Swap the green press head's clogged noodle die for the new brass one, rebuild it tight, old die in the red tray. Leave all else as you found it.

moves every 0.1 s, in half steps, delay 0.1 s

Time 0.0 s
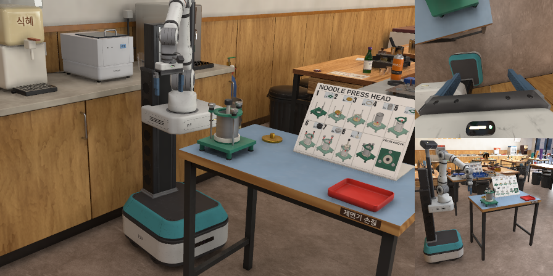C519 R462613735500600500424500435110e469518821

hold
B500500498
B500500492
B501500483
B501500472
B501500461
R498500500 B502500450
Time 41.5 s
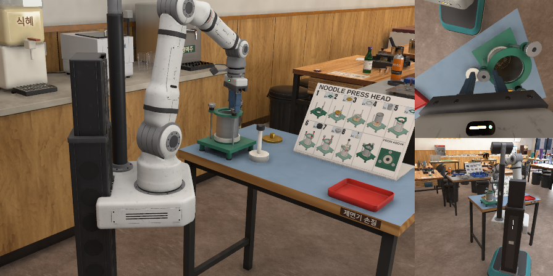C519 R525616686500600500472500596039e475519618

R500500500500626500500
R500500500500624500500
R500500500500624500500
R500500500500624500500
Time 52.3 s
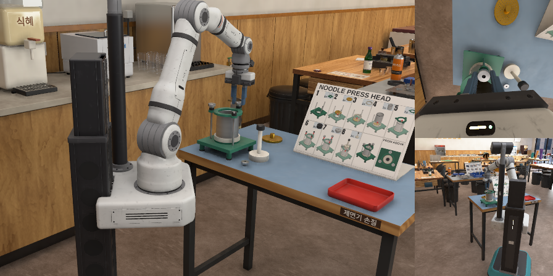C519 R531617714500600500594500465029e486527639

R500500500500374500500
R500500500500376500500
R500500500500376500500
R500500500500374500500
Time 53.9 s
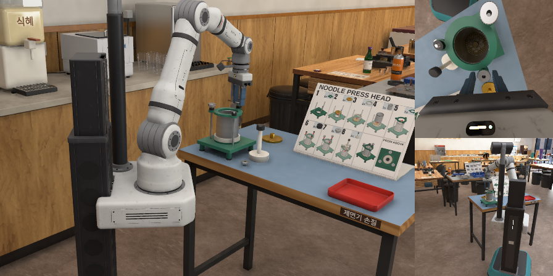C519 R531617714500600500463500593039e486527639

R498498499500626500500
R498500499500624500500
R500500500498624499500
R500500500498626499500
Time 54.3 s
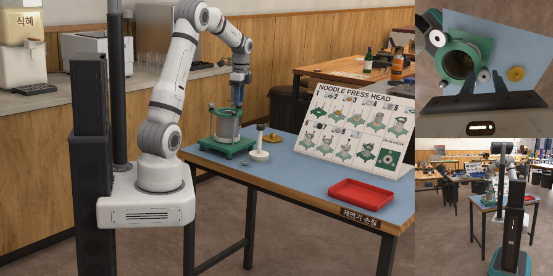C519 R531617714500600500550500587039e486527639

R500500500500626500500
R500500500500624500500
R500498500500624500500
R500500500500624500500
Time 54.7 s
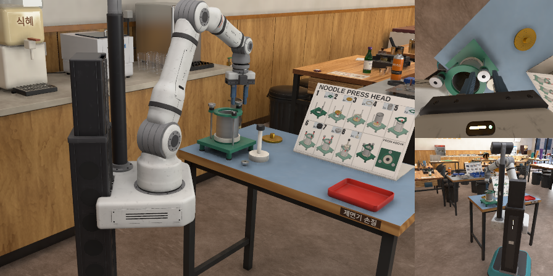C519 R531617714500600500600500504039e486527639

R500500500500626500500
R500500500500626500500
R500500500500624500500
R498498499500624500500
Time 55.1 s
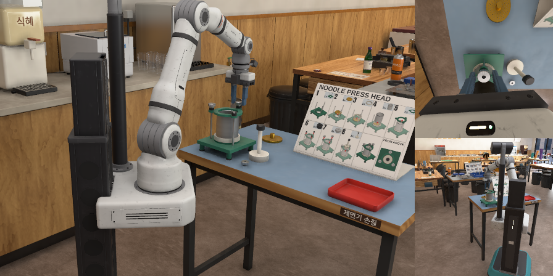C519 R531617714500600500573500432039e486527639

R500498500499624502500
R500500500499624502500
R500500500500626500500
R500500500498626499500
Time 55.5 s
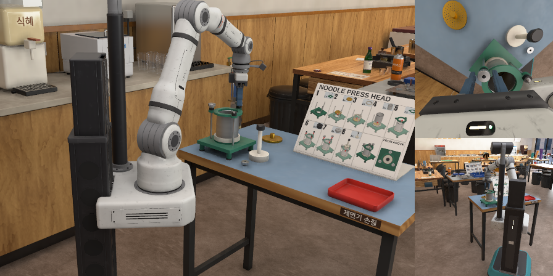C519 R531617714500600500481500402039e486527639

R500500500498624499500
R500500500500624500500
R500500500500624500500
R500498500500626500500
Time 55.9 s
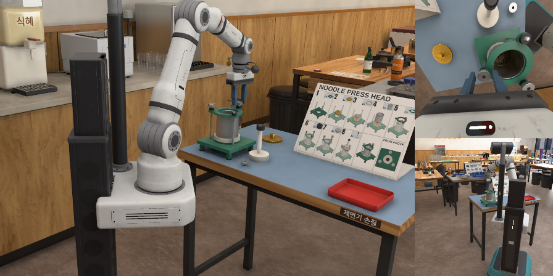C519 R531617714500600500412500453039e486527639

R500500500498626499500
R500500500498618499461
R500500500500580500500
R500500500501540498500
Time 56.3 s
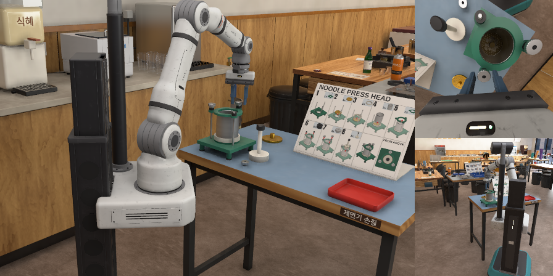C519 R531617714500600500403500525039e486527639

hold
R500498500500502500500
hold
hold
R500500500500450500500
